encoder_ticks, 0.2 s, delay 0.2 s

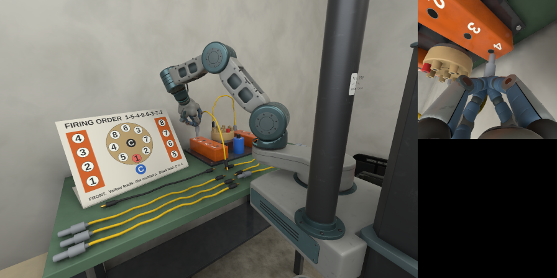R joints -29 -12 33 82 61 43 -19, 674 189 167, 45 -45 -77, 89 25 38, 0, tips 0 -6 158, 9 0 159, 0 11 158, -12 0 159. Torso joints 577. Base. Camera -284 476 355, 90 -33 -27, -36 -93 -5
1716,1906,2419,2983,2737,2538,1836,0,0,-6,158,9,0,159,0,11,158,-12,0,159,577,0,0,2048

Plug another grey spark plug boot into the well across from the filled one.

1692,1919,2478,2918,2806,2543,1763,0,0,30,129,-42,0,109,0,-35,113,38,0,111,577,0,0,2048
